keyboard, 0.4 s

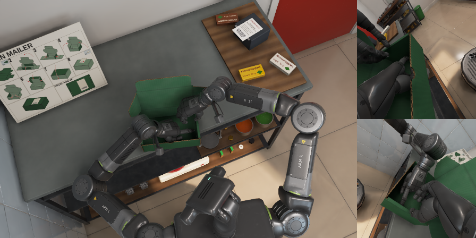R 0 1236 557, 0 100 1, -99 0 -13, 25, tips 15 28 124, 21 67 125, 4 67 125, -12 68 122, -27 70 110. L -85 1339 510, -8 100 -3, -91 -8 -42, 0, tips 32 -83 87, 22 -144 95, 5 -40 64, -10 -37 59, -22 -37 54. Base. Camera 2191, -4 91 41, 100 4 0

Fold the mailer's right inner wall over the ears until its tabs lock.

R> f1 w1 z3 thumb 0 -1 0 L> a23 r29 w6 i2 q1 l3 index 6 5 6
